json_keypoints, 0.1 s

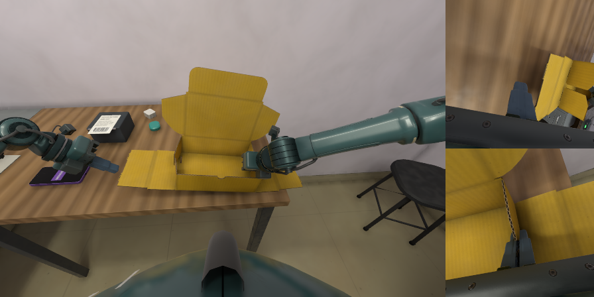R 491 -93 22, 51 20 -84, 8 -98 -19, 3. L 452 325 64, 21 -55 -80, 5 -82 58, 0. Base. Head 0 44. Camera 111 0 476, 72 0 -69, 0 -100 0
{"right": {"points": [429.9, -116.5, 122.5, 490.3, -81.5, 24.2, 492.0, -103.7, 20.0]}, "left": {"points": [426.3, 391.6, 160.7, 452.5, 316.9, 70.0, 451.5, 333.2, 58.5]}, "base": [0.0, 0.0, 0.000], "head": [0.000, 0.768]}

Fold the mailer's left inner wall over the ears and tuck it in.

{"right": {"points": [429.2, -120.7, 119.5, 489.4, -83.4, 22.1, 490.9, -102.9, 17.6]}, "left": {"points": [425.4, 374.6, 157.6, 452.0, 300.0, 66.9, 450.9, 316.3, 55.4]}, "base": [0.1, 0.0, 0.000]}
